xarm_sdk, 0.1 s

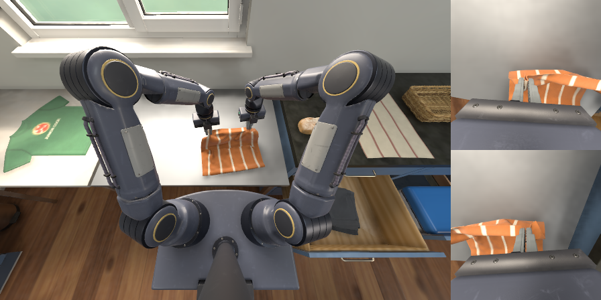R 493 -118 490, -2 0 -100, 17 -99 0, 2. L 460 82 490, -3 -1 -100, 16 -99 0, 8. Base. Head 0 62. Camera 38 0 1101, 47 0 -88, 0 -100 0
right.set_servo_cartesian([493.0, -117.9, 490.0, 180.0, 1.4, 9.5])
right.set_gripper_position(19)
left.set_servo_cartesian([459.6, 81.8, 490.0, 179.8, 1.5, 9.4])
left.set_gripper_position(65)
base.move(0.0, 0.0, 0.0)
head.move(0.0, 62.0)

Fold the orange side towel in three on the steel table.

right.set_servo_cartesian([470.2, -121.8, 494.4, 180.2, 0.3, 9.6])
right.set_gripper_position(43)
left.set_servo_cartesian([437.1, 77.9, 494.4, 179.9, 0.3, 9.5])
left.set_gripper_position(33)
base.move(0.1, 0.1, 0.0)
head.move(-0.1, 62.0)
